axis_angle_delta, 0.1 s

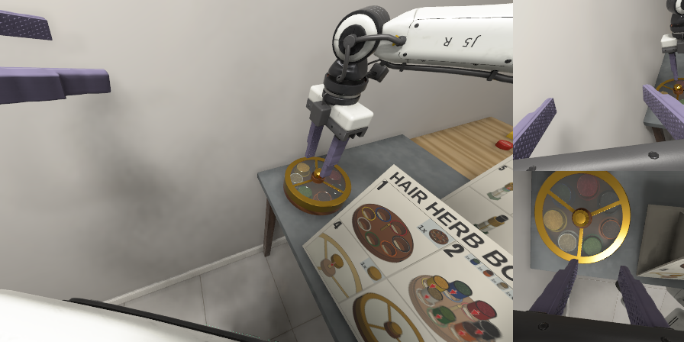R 496 -77 195, 1 -1 -100, -87 -50 0, 60. L 361 293 449, 88 -38 -29, -45 -85 -25, 128. Base. Camera 148 14 518, 66 12 -74, 18 -98 0

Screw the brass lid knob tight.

done
